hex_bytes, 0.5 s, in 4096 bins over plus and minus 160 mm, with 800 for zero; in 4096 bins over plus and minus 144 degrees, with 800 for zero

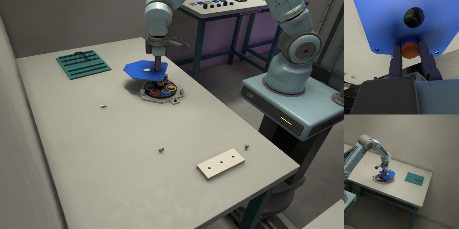R -24 447 829, 1 100 -1, -15 1 99, 27. Base. Camera 543, 4 62 78, 100 -6 0

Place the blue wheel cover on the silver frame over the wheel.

58C75A8837F67FE5F4BEE800800800
